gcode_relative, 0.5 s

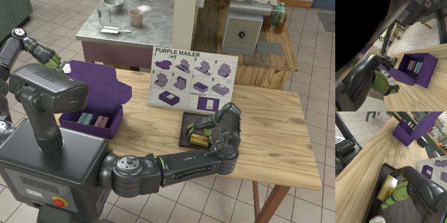R 502 -371 25, -1 -1 -100, 2 100 -1, 90, tips 15 -5 124, 23 98 126, 6 102 126, -10 40 66, -21 39 59. L 518 325 216, 15 -53 -83, 48 78 -41, 55, tips 15 -12 124, 24 -82 125, 7 -82 125, -10 -40 67, -21 -39 59. Base. Camera -393 -429 1051, 69 17 -70, 28 -96 5

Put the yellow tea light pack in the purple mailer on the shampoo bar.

T1 G91 G1 X-0.1 Y0.5 Z-0.4 A0.0 B0.0 C0.0 S88.8
T1 M100 (thumb) 0.0 -4.7 -0.2
T1 M100 (index) 0.1 -1.0 -0.4
T1 M100 (middle) -0.1 -7.2 -0.1
T2 G91 G1 X0.0 Y0.0 Z0.0 A0.0 B0.0 C0.0 S54.6
